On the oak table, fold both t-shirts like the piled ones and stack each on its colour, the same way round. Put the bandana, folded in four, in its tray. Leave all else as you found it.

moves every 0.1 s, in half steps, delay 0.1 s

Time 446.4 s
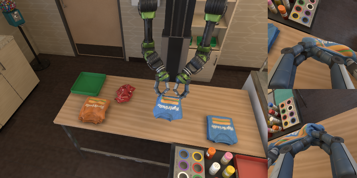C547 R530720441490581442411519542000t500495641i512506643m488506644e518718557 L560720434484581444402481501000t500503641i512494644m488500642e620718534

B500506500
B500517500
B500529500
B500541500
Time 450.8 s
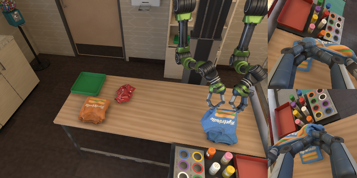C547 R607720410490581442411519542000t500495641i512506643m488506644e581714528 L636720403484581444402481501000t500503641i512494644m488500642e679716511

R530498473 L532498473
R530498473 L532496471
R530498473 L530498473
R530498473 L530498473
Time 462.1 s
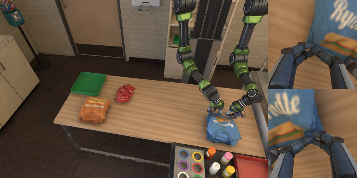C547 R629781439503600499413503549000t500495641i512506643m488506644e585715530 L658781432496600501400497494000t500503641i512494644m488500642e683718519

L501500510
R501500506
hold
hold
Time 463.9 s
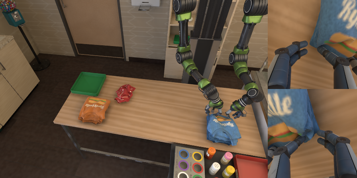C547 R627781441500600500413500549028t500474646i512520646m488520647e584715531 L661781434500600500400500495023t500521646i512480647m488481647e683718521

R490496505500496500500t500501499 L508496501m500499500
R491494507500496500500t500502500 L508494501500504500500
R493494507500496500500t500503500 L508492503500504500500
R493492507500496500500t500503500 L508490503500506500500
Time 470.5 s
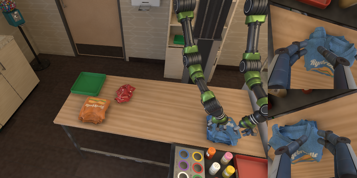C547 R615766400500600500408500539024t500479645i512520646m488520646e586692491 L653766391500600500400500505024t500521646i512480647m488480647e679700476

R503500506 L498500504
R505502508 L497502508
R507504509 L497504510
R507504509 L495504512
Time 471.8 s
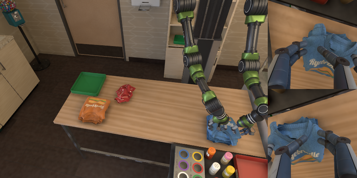C547 R618768402499600500408499539024t500479645i512520646m488520646e587693492 L652768394501600500400501505024t500521646i512480647m488480647e678702479

R500510504e499504494 L500508502e500508496
R500526504e499522494 L500524502e500524496
R498542502e499538494 L500544504e500542496
R498554502e499548494 L498554502e500552496
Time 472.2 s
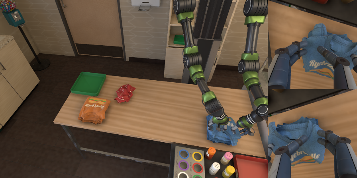C547 R618771402499600500408499539024t500479645i512520646m488520646e587696492 L652771394501600500400501505024t500521646i512480647m488480647e678705479

R498554502e499552494 L498556502e500556496
R498544502e500544496 L498544502e500546496
hold
hold
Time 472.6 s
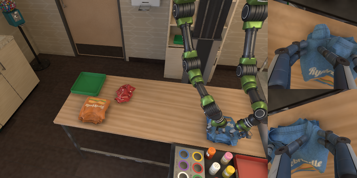C547 R618779401499600500408499539024t500479645i512520646m488520646e587704492 L652779394501600500400501505024t500521646i512480647m488480647e678713479

hold
hold
Lt500500499
hold
Rm500501501
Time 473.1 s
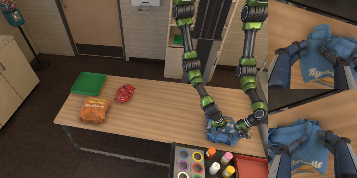C547 R618779401499600500408499539024t500479645i512520646m488520646e587704492 L652779394501600500400501505023t500521645i512480647m488480647e678714479

Lt500501500
R500500504 L500500502
R500504504 L500504502
R500508504 L500508502
R498510504 L500510502
R498512504t500499500 L500512502
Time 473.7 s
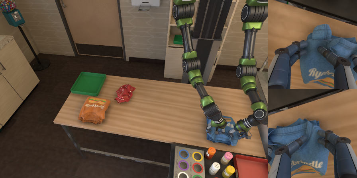C547 R618780402499600500408499539024t500479645i512520646m488520647e587704492 L652780394501600500400501505024t500521645i512480647m488480647e678714479

R498512504 L500514502t500501501
R498512504 L500514502
Rm500501500 L502512504500498498500
R500510504
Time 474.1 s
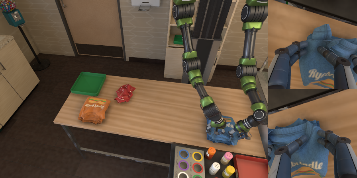C547 R618781402499600500408499539024t500479645i512520646m488519646e587703491 L652781394500600500400500505023t500520645i512480647m488480647e678713478

hold
Ri500500501 L500510504500500498500
Rm500502501
Ri500499500
Rt500499501 Lt500502502
Rt500501501i500498500m500499502 Lt500501501i500501500m500501500
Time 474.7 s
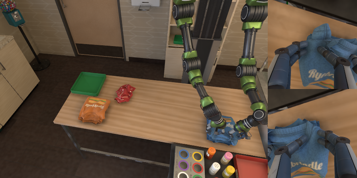C547 R618782402499600500408499539023t500479645i512520647m488520646e588703491 L652781394500600499400500505023t500520645i512480647m488480647e678713479

R500506504t500507498i500493498m500496499 L502508504t500494498i500506498m500506498
Rt500516493i500486495m500489496 L500506504t500487495i500512496m500512496
R500506504t500525487i500479491m500481492 Lt500479490i500518493m500518493
R502504504t500523487i500481491m500480492 Lt500475487i500519491m500520491
R502502504500502498500t500517491i500484494m500482494 L500502502t500479489i500517493m500518492
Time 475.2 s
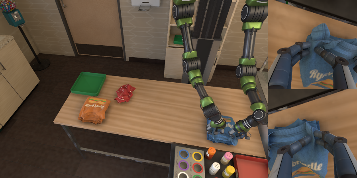C547 R618782402499600500408499539000t500494640i512508643m488511642e587704491 L652782394501600499400501505000t500508640i512492643m488491643e678714479

Ri500485494m500485495 Lt500484492i500513494m500514494
Rt500516492 Lt500487494i500512495m500513495
R500502504500500500500t500516492i500486494m500486495 Lt500488495i500511496m500512496
Rt500517491i500485493m500485494 Lt500486494i500512495m500513495
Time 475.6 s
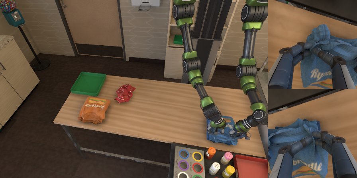C547 R618782402500600500408500539000t500493640i512508643m488510643e587704491 L652782394501600499400501505000t500506640i512493643m488492643e678714479

Rt500519489i500483492m500483493 Lt500485493i500513494m500514494
Lt500486493i500513494
R502502502 Lt500482490i500517492m500517491
L498502502t500481489m500518491
Li500518492
Li500518491m500518491
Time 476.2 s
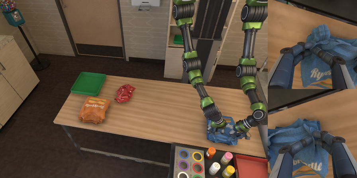C547 R618782402499600501408499539000t500493640i512508644m488510643e588703491 L652782394501600499400501505000t500506640i512493644m488493644e678713479

Lt500481489
Lm500518491
Lt500480489
hold
Lm500519491
Lt500480488
Rt500520489 Lm500519490
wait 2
Ri500482491m500482492
hold
R500504504
hold
R500500504 L498498504
R500490504498500498500 L498490504500500502500
R500482504 L499482506i500518491
R501474506496500498500 L501476506498500504500
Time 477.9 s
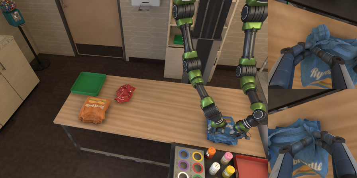C547 R618781402499600500408499539000t500493641i512508644m488510644e588704491 L652781394501600499400501505000t500505641i512493644m488493645e678714479

R501470508496500498500m500482492 L501470508496500504500
R501466510494500499500t500520488 L501466508494500505500m500519490
R501464510494500499500 L501464510494500503500i500518490
R501464510494500499500 L501466510494500503500
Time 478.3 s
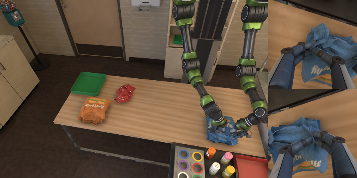C547 R619777402500600498408501539000t500493641i512508644m488510644e587707495 L652777394499600498400499505000t500505641i512494644m488493644e679715481

R501462512494500501500 L501464510494500503500
R501462514492500501500 L501462512492500503500
R501460516490500503500 L503462516492500503500
R502458518488500503500 L504458520490500503500
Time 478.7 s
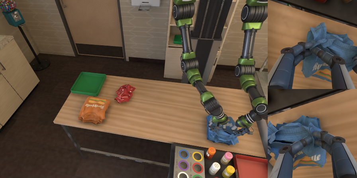C547 R619772403501600495408503539000t500493641i512508644m488510644e587710499 L652772396497600495400497505000t500505641i512494644m488494644e679717484

R504456522488500503500 L504456522488500503500
R502456524486500503500 L502456524486500501500
R504456526486500503500 L504456526486500501500
R504456528484500503500 L504456528484500503500
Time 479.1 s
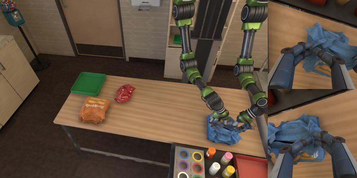C547 R620764406499599487408504539000t500493641i512508644m488510644e586716506 L653765399496599487400496505000t500505641i512494644m488494644e680721491

R505458530486500503500 L505456530484500503500
R505458532484500503500 L505458530484500503500
R505460532484500503500 L505462532484500503500
R505464534484500503500 L507464534486500503500
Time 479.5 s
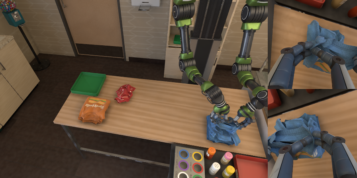C547 R620759410497598480408505539000t500493641i512508644m488510644e586718511 L653759402494598480400495506000t500505641i512494644m488494644e681723497

R505464534486500503500 L507464534486500503500
R507464536486500503500 L507464536486500503500
R507464537486500503500 L507464537484500503500
R508466539484500503500 L508466539484500503500
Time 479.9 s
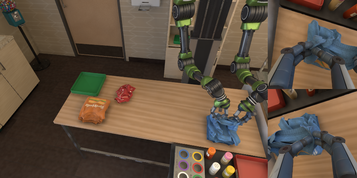C547 R621753415495596472408507538000t500493641i512508644m488510644e586722518 L655753407492596472400494506000t500505641i512494644m488494644e682726504

R508468541484500503500 L508468541484500503500
R508470543484500503500 L508470543484498503500
R508474543486500503500 L508474543486498503500
R508478543486500503500 L508478543486500503500
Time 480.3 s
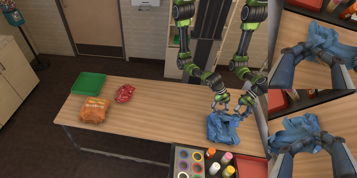C547 R623748420494593464408508538000t500493641i512508644m488510644e585725526 L656748413490593464401492507000t500505641i512494644m488494644e683728513

R510482543486500503500 L508482543486500503500
R508484543486502503500 L508486543486500503500
R510488545486500503500 L508488545486500503500
R508490545486500503500 L508490545486500501500
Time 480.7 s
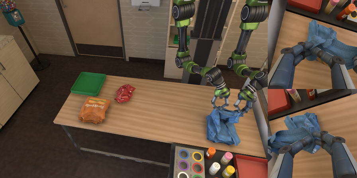C547 R624744428491589456408509537000t500493641i512508644m488510644e584728535 L657745420488589456401490507000t500505641i512494644m488494644e684730524

R508492545486500503500 L508490545486500501500
R508494545488500503500 L508492545488500501500
R508494545488500503500 L510494545488500503500
R510494545488500503500 L510496545488500503500
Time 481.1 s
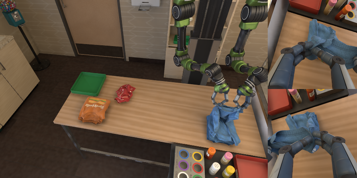C547 R626743434490586451407510537000t500493641i512508644m488510644e582729541 L659743426488586451401490508000t500505641i512494644m488494644e684730532

R508496541490500501500 L508498541490500503500
L504498528
R501498516496500500500
R501500506 L501498506
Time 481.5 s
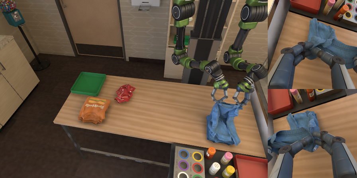C547 R627743440489583446407511536000t500493641i512508644m488510644e580730548 L660743432486583446401489508000t500505641i512494644m488494644e684730541

hold
hold
hold
hold
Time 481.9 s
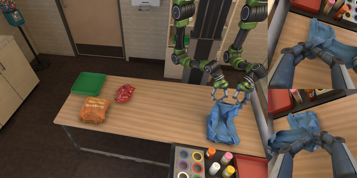C547 R627743440489583445407511536000t500493641i512508644m488510644e580730548 L660743432486583446401489508000t500505641i512494644m488494644e684730542

hold
hold
R501510508498500500500 L501510508498500500500
R501522514496498500500 L503522514496500500500
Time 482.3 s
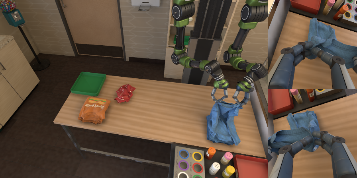C547 R627743440489583445407511536000t500493641i512508644m488510644e580730548 L660743433486583446401489508000t500505641i512494644m488494644e684730542

R504530520494498503500 L504532520494502501500
R504532524494498503500 L504534522492502501500
R504534524494498503500 L504534524492502499500
R504536524494498503500 L504534524
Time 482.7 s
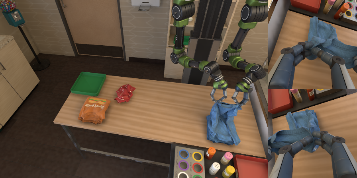C547 R628747442489582443407511535000t500493641i512508644m488510644e578730552 L661747435485581444401489509000t500505641i512494644m488494644e683729547

R502536522494498503500 L504534522494502501500
R504536522494498503500 L504534522494502501500
R504536522494498503500 L504536522492502501500
R504536524492498503500 L504536522
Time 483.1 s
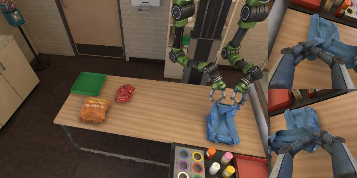C547 R628752445488580441407511534000t500493641i512508644m488510644e576730556 L661752438485580441401489511000t500505640i512494644m488494644e683728553

R504534524 L504534522492500501500
R504532522494498503500 L504530520494500501500
R503522516 L503522516
R501514510
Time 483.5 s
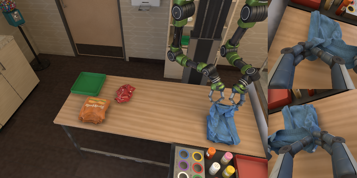C547 R629758448487578438406511533000t500493641i512508644m488510644e573730560 L662758441484577438401489512000t500505640i512494644m488494644e682726559

R501506506498500500500
hold
hold
hold
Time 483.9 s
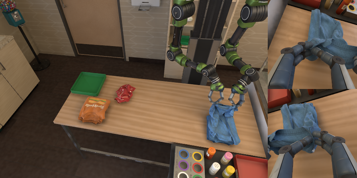C547 R629760449487577437406511532000t500493641i512508644m488510644e572730561 L662760441484577438401489512000t500505640i512494644m488494644e681726560

B499500500
B491502500
B476505501
B461508501
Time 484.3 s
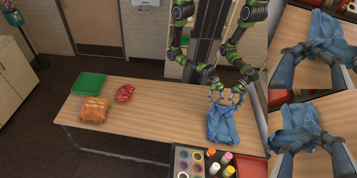C547 R630760451487577437406511532000t500493641i512508644m488510644e573730562 L663760443485577438401490512000t500505640i512494644m488494644e682726561

R505492514 B452509501
B451509501
B457508501
B470506500
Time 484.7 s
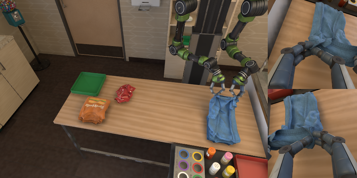C547 R639759472487576437406511532000t500493641i512508644m488510644e580730580 L672759464484576437401489511000t500505640i512494644m488494644e689726579

B487502500
hold
hold
hold
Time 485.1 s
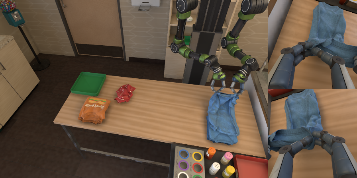C547 R641760475487577437406511532000t500493641i512508644m488510644e584730587 L674760467485577438401489511000t500505640i512494644m488494644e693726586

hold
hold
hold
hold
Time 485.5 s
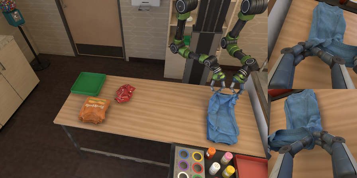C547 R641759476487577437406511532000t500493641i512508644m488510644e583730587 L674759468485577438401489511000t500505640i512494644m488494644e692726586

hold
hold
hold
hold
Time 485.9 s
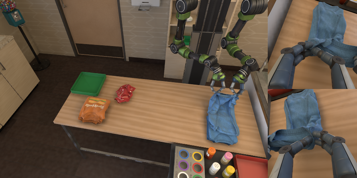C547 R641760475487577437406511532000t500493641i512508644m488510644e583730587 L674760467485577438401489511000t500505640i512494644m488494644e692726586

hold
R500496502 L500496502
R500486502e500486500 L500486502e500486500
R500470502e500470500 L500470500e500470500
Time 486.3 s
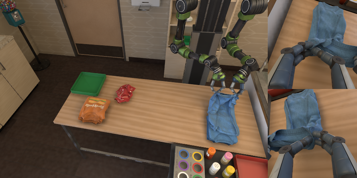C547 R641760475487577437406511532000t500493641i512508644m488510644e583730587 L674759467485577438401489511000t500505640i512494644m488494644e692726586

R500452502e500454500 L500452502e500454500
R500438502e500446500 L500438502e500446500
R498432502e500444500 L500430502e500444500
R498434502e500444500 L500434502e500444500
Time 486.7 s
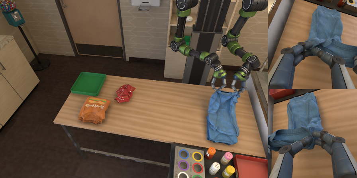C547 R641752475487577437406511532000t500493641i512508644m488510644e583724587 L674752467485577438401489511000t500505640i512494644m488494644e692720586

R498438502e500444500 L500438502e500444500
R500442502e500444500 L500442502e500444500
R500444502e500444500 L500444502e500444500
R500442502e500444500 L498442502e500444500
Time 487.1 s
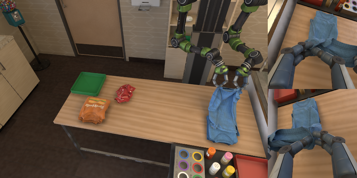C547 R641742475487577437406511532000t500493641i512508644m488510644e583715587 L674742467485577438401489511000t500505640i512494644m488494644e692711586

R500442502e500444500 L498442502e500444500
R500444502e500444500 L500444502e500444500
R498444502e500444500 L500444502e500444500
R498450502e498444502 L500448502e500444500
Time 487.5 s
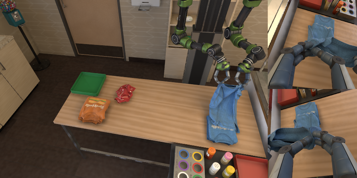C547 R641732475487577437406511532000t500493641i512508644m488510644e583704586 L674732467485577438401489511000t500505640i512494644m488494644e692700586

R498460502e498446502 L500458502e500446502
R500476502
hold
R500494502
